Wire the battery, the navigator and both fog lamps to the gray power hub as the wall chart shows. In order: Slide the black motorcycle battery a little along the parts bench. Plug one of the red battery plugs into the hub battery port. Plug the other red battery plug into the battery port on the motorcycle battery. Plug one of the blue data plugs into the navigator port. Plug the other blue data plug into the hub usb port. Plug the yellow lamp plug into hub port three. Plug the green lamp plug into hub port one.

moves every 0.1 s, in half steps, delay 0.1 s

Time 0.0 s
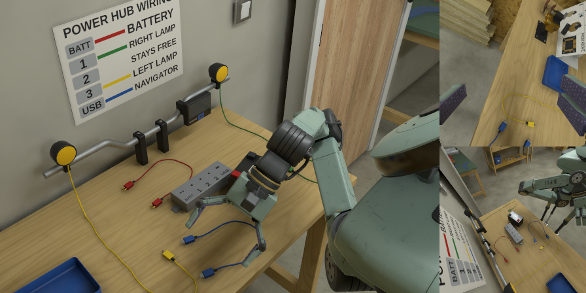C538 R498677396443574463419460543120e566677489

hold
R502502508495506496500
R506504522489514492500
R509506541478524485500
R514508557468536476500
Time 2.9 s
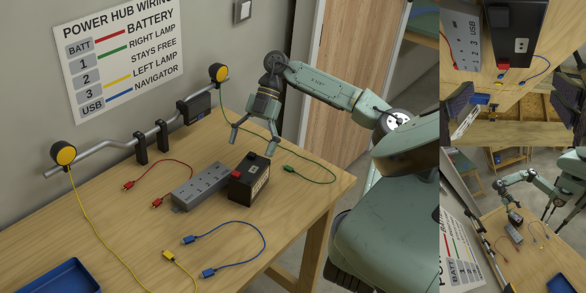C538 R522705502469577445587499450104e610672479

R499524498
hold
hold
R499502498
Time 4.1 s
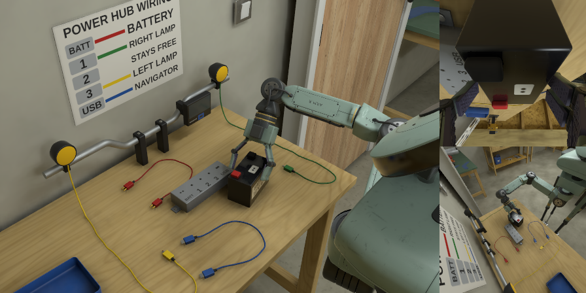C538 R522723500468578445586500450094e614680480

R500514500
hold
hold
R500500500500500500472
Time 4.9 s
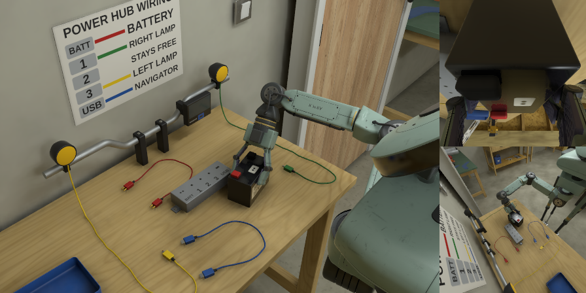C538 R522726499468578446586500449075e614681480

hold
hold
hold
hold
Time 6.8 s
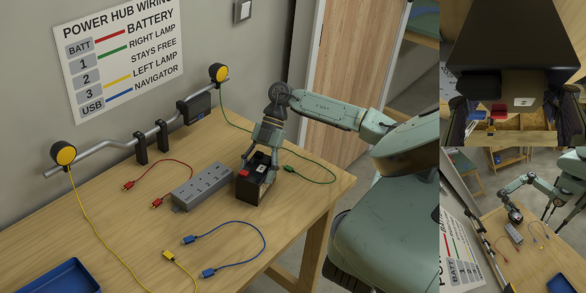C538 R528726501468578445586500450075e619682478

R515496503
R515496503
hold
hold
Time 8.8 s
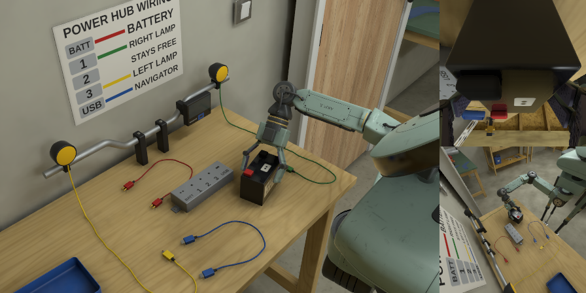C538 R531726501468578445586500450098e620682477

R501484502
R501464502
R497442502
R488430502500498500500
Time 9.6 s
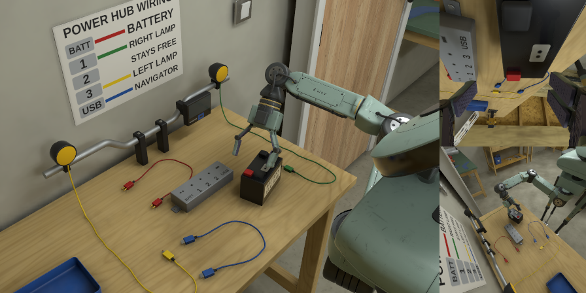C538 R519710501470578445588500452098e607674481

R396510490500494500500
R396510490503496501483
R396512490503496501500
R397512489501496502477
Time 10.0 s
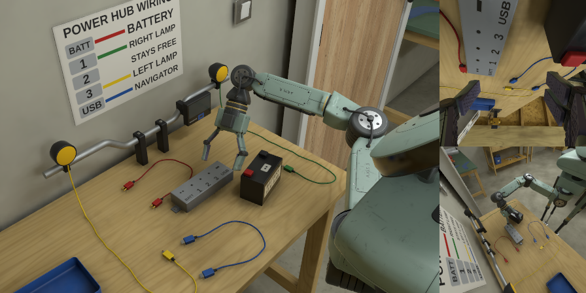C538 R496712498473578444590500456082e588675487

R395512488501496502500
R398512491503496501467
R396514490503494501500
R400520490500496500475
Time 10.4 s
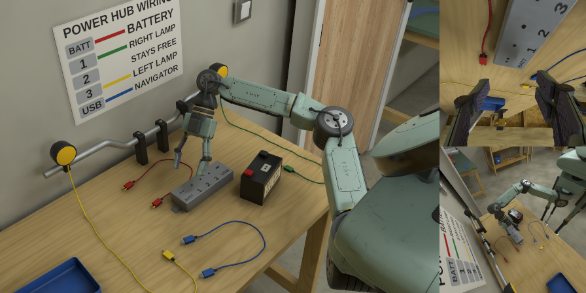C538 R473715495475579443592500460058e565678489

R419534491500498500500
R444548490503498501500
R471548493
R491536496
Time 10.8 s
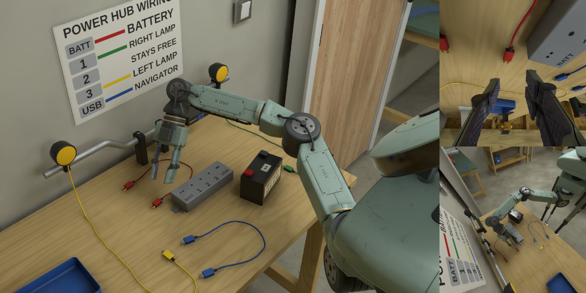C538 R457723493477579443593499463037e552683488

R499520498
hold
hold
hold
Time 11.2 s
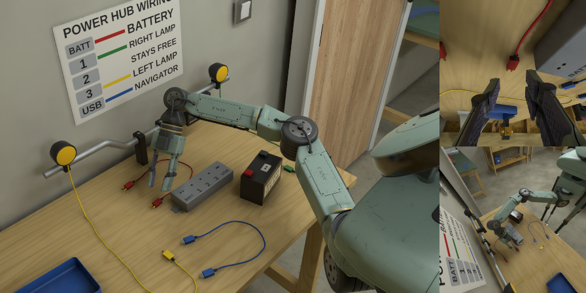C538 R457727493477579443593500462037e553684489

R498510497
R496524493500500500497
R497534490
R497536490500500500495
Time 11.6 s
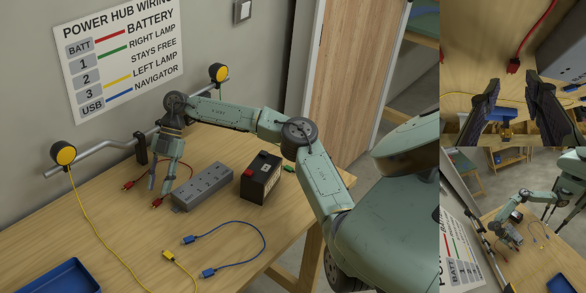C538 R456731491477579443593500462034e553686489

R497530495
R498524497
R500516500
R500510500
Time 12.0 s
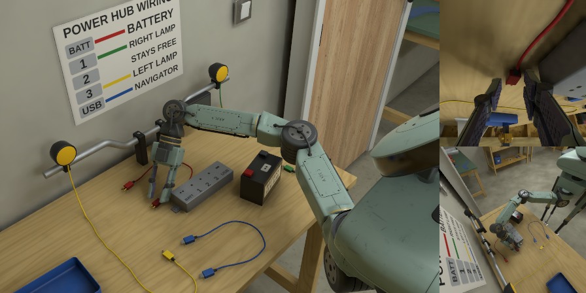C538 R456736490477579443593500462032e553688490

R500506500
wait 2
R500504500500502500468
R500502500
R500500500
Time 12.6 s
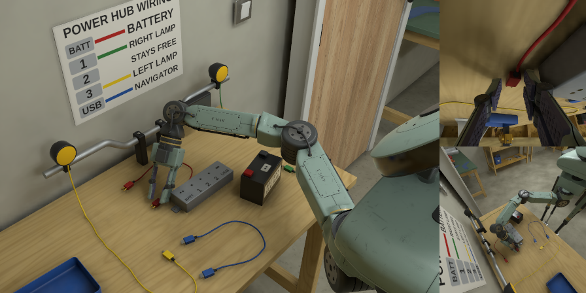C538 R456736490476579443592500461029e554688490

hold
hold
hold
hold
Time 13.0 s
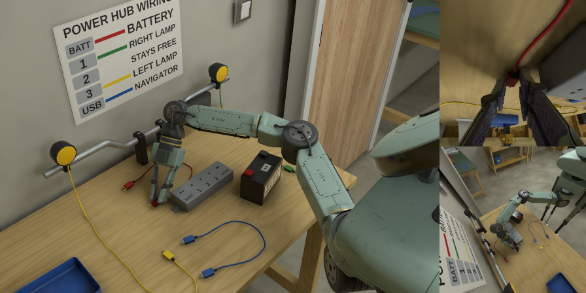C538 R456736490476579443592500461018e554688490

R494500506
R489500509500498500510
R491500505500500500508
R497500502500500500500
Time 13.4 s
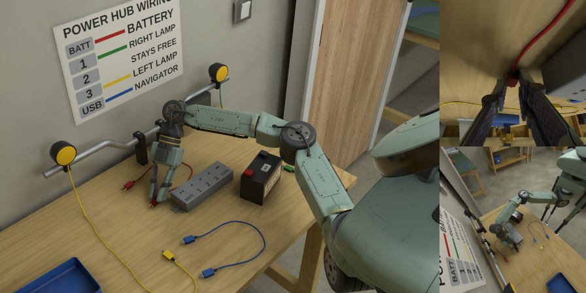C538 R455736491476579443592500462018e552689490

hold
hold
R500500500500506500500
R500500500500512500500
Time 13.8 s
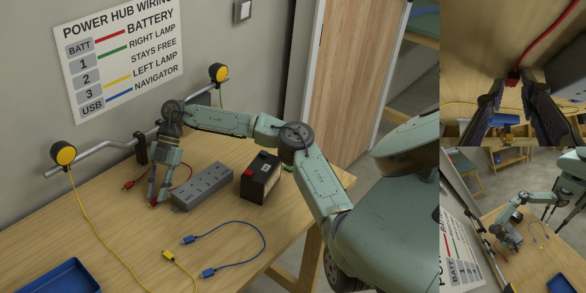C538 R454736492477579443592500462026e551689489

R502500499500516500500
R502500499500522500500
R503500501500524500500
R503502501500522500500
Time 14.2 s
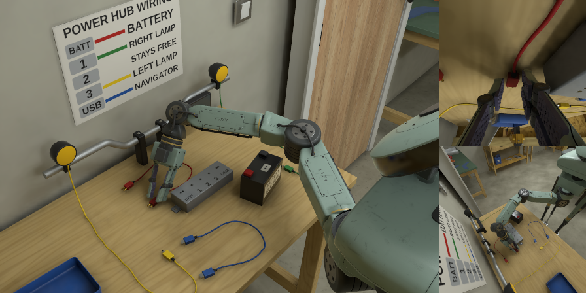C538 R455736492468579447586500449026e559687491

R502502499500516500500
R502502499500512500500
hold
hold
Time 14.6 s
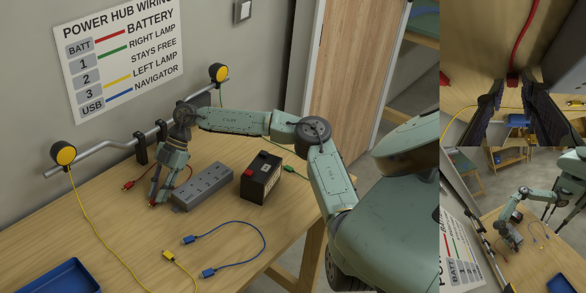C538 R455736492462579451579500439026e563685491

hold
R499502498500500500474
hold
hold
hold
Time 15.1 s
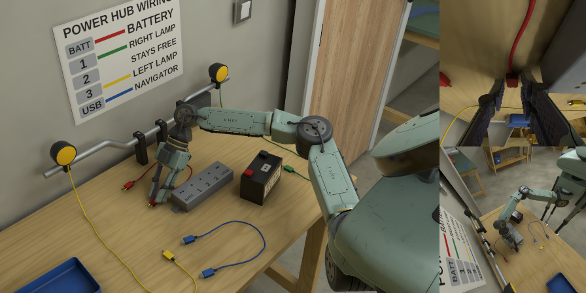C538 R455736491462579451579500439021e563685491

hold
hold
hold
hold
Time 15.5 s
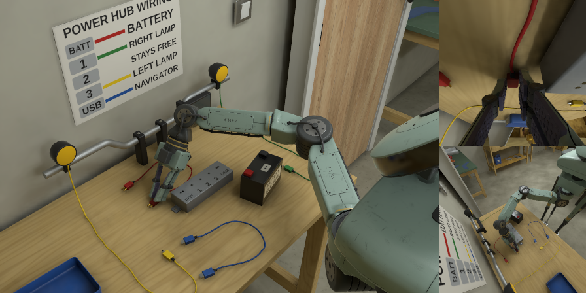C538 R455736491462579451579500439017e563685491

hold
hold
R498484501
R500464500501498502500
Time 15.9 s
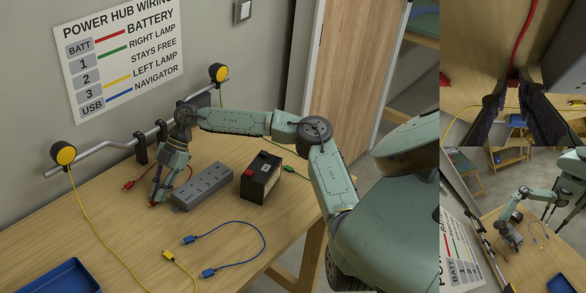C538 R455735492462579451579500439017e563685491

R508444498515492510500
R514438497529486518500
R521452493544478526500
R526470492556470530500
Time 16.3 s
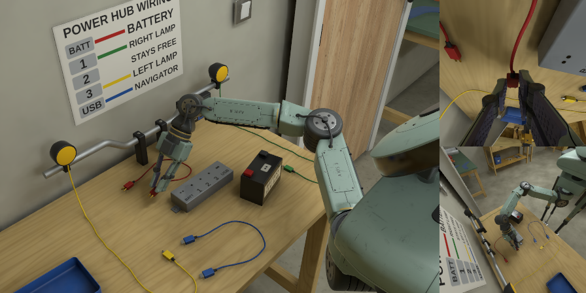C538 R458724491457583464584522450017e571676489

R529480491564466528500e578476488
R529480491567466525500e572488489
R529482491567466517500e563498490
R530482492569468512500e554512495
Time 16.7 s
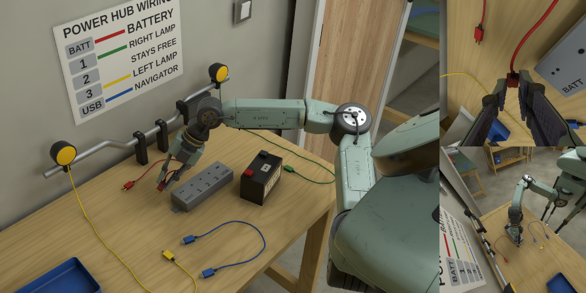C538 R464719489446584494584553492017e587672487

R528480493569468509500e544510493
R528478493571468504500e541500491
R527480492571470497500e527502494
R528482493571472492500e519498494
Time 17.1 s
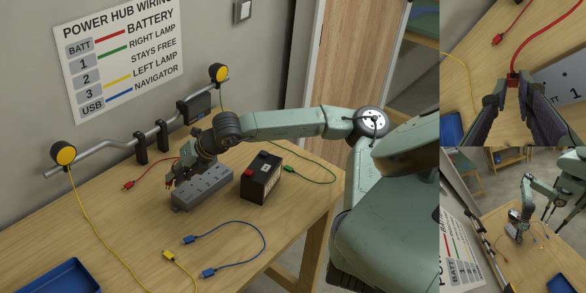C538 R471715487441577525578547541017e596674485

R528482493573476487500e510498497
R528486493572478485500e503500498
R522508494560482485500e493508504
R515530498545488486500e489504504
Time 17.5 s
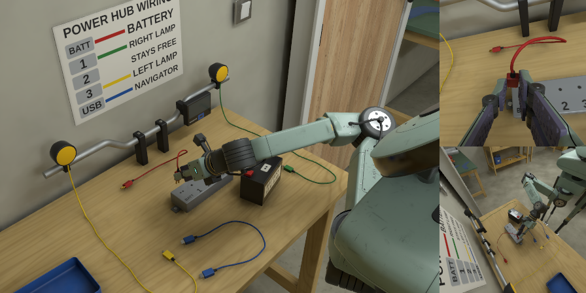C538 R476712485441564549572514568017e598674484

R505538502525494491500
R499534503
R498520501
R500508500
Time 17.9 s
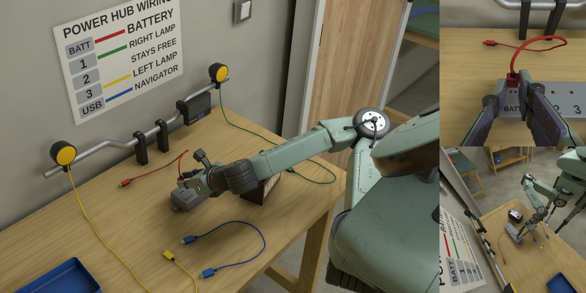C538 R477720486442559556569499572017e595676486

hold
hold
hold
hold
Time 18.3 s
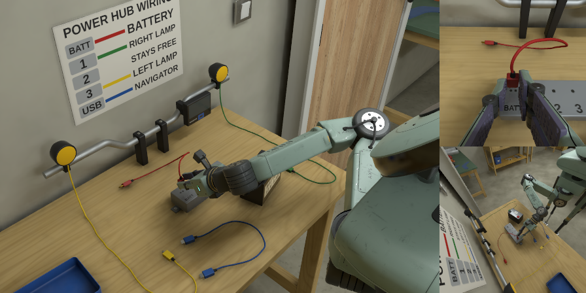C538 R477720486442559556569500572017e596676486

hold
hold
hold
hold
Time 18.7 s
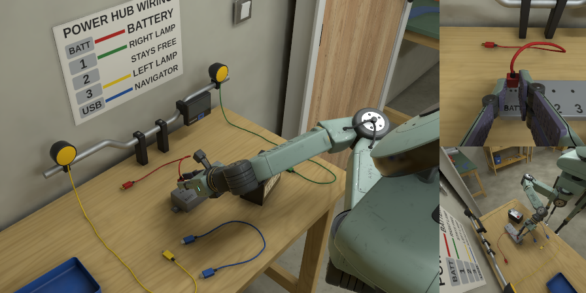C538 R477720486442559556569500572017e596676486

hold
hold
hold
hold
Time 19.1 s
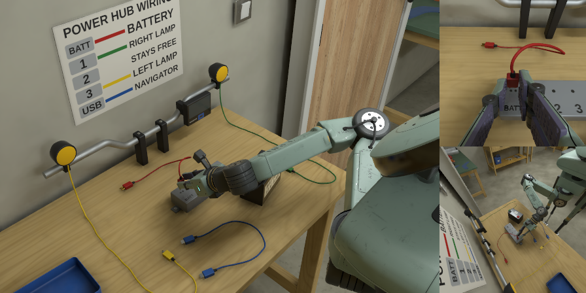C538 R477720486442559556569500572017e596676486

hold
hold
hold
hold
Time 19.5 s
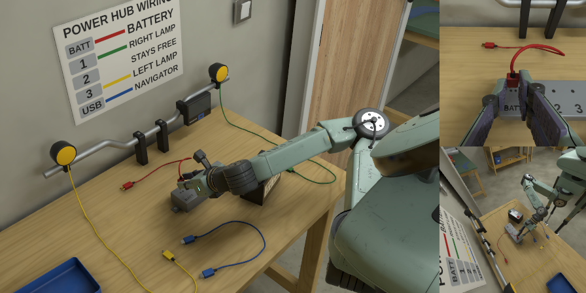C538 R477720486442559556569500572017e596676486

hold
hold
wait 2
R501508502498500501500
R501516502497498502500
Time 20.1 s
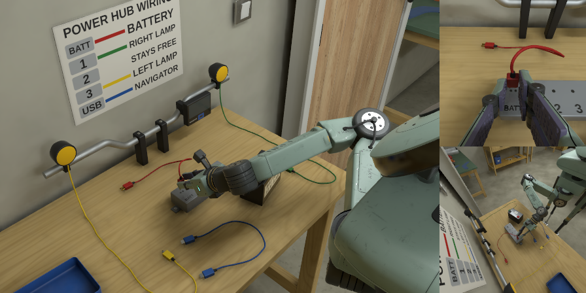C538 R477720486442559556569500572017e596676486

R501518502
R501516502
R500514500499500498500
R500514500
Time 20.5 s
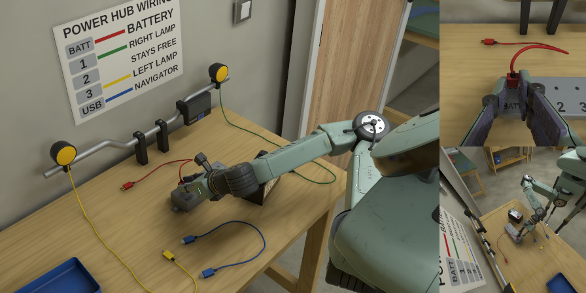C538 R477724486441560555569501573017e596679487

R500520500496500497500
R500524500
R498524501495498496500
R498526501494498494500
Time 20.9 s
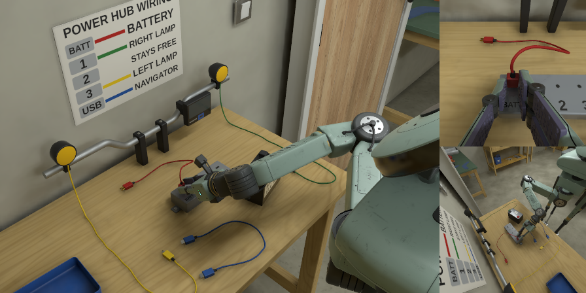C538 R477726486441560554569501573017e596680487

R498520501
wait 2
R500514500496500497500
R500508500
R500502500499500498500
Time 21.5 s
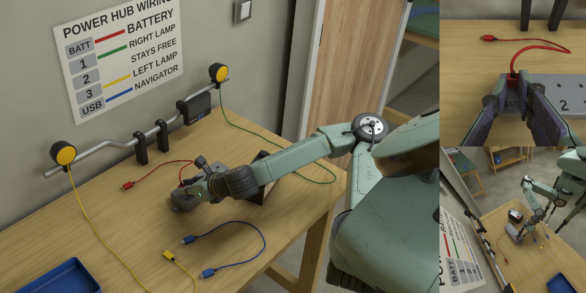C538 R477726486441560554568501573017e596680487

R500496500
R500496500500500500500
hold
R500496500
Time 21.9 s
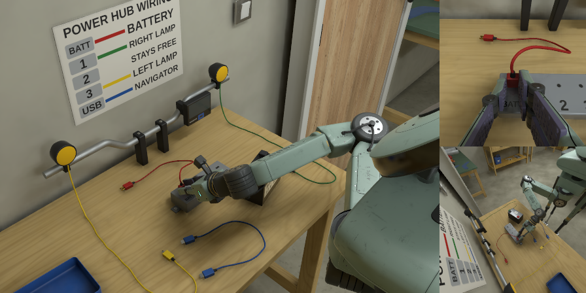C538 R477726486442560554568501573017e596680487

hold
R500500500500500500500
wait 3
R500500500500500500510
R500500500500500500507
hold
hold
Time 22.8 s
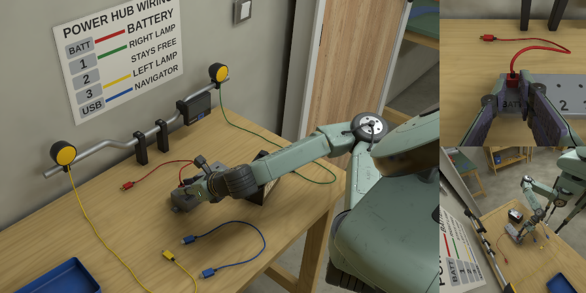C538 R477726486442561554568501573022e596680487

R502500499
R508488493501500502500
R515474487
R524456477498502501500
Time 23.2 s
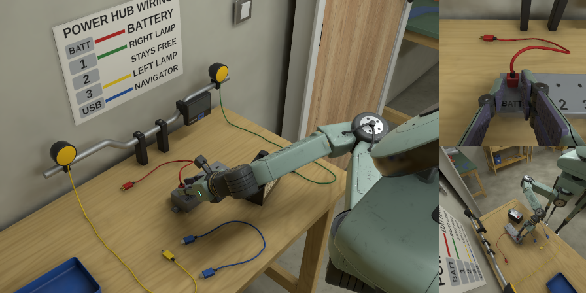C538 R478724485441560554568501573024e598679486

R530442472495502503500
R516434480476508511500
R495430498453518519500
R470444517439526523500e488520511
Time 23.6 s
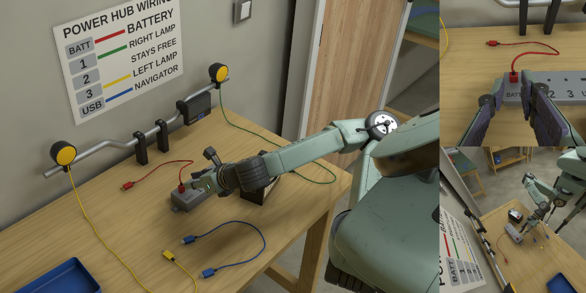C538 R483713481440562551570509570024e603677484

R452464529432528522500e465528520
R443480537428530520500
R440490541429534517500
R438494542433536512500
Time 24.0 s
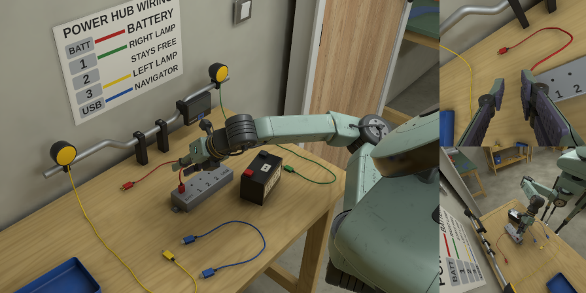C538 R472704487439574527578553533024e593684489

R437496542431536509500
R438500542433536503500
R437502542433538499500
R438502542434538493500
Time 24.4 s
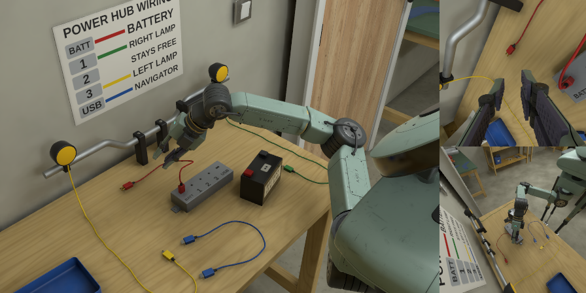C538 R458703496440580502578559479024e576688492

R438502542435538491504
R438504542437540485500
R440510541439538481509
R448534534445534480500
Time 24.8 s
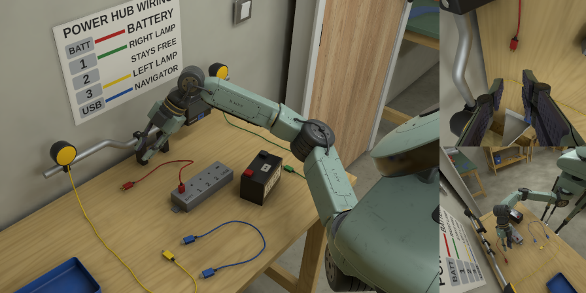C538 R446704504445581480571533438028e560688491

R458564528455530482500
R473580517475518489500
R487582505491508496500
R496566500
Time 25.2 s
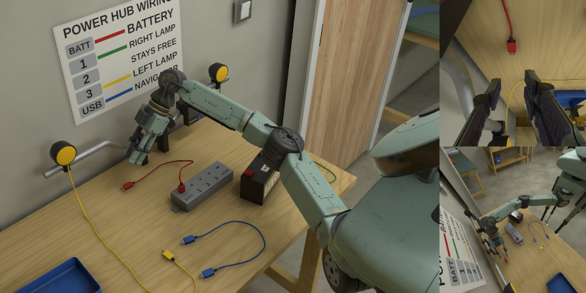C538 R436718510450579464559500419034e542695488

R498544501
R500522500
hold
hold
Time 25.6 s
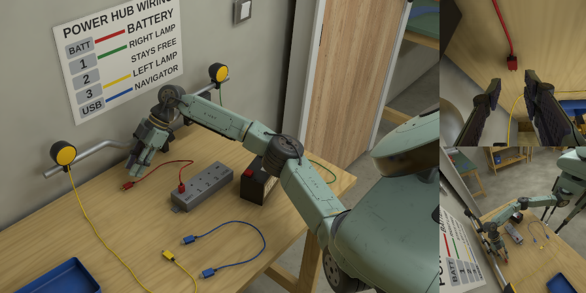C538 R436726509450579464558500419034e543698488

R497510499
R493522495500500500497
R490532494500502500500
R490534494500502500495
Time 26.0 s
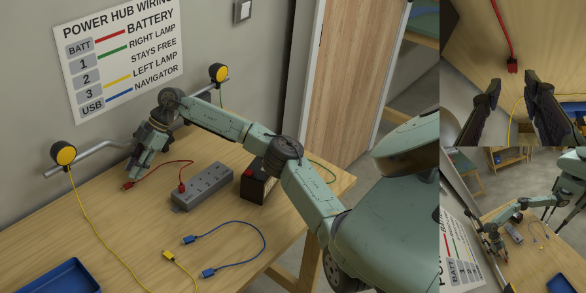C538 R435730509450579464558500418031e543701488

R494528497
R497522499
R500516500
R500510500
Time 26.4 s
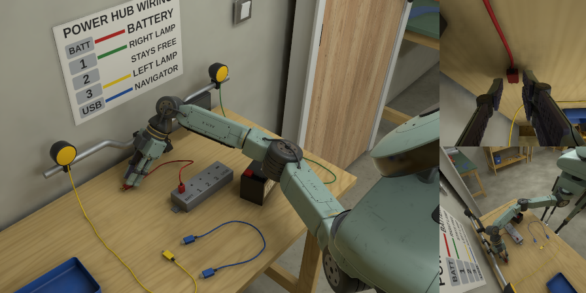C538 R434736508449579464557500418028e543703488

R500504500
hold
R500500500502500499472
hold
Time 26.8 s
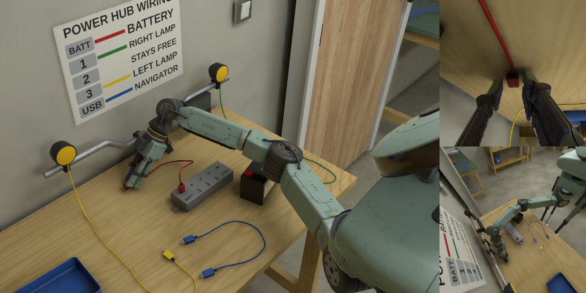C538 R434736508449579465557500418028e544703489

R500500500500500500500
hold
hold
hold
